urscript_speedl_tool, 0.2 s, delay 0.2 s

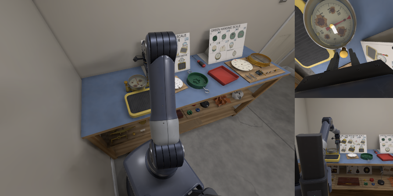R 7 566 647, 1 100 -1, -20 1 98, 33. Base. Camera 675, 0 79 61, 100 0 0

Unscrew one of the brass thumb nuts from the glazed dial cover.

speedl(in_tool([0.000, 0.000, 0.000, 0.01, 0.00, 0.02]), a=5)
rq_move(178)
set_base([0.000, 0.000, 0.00])
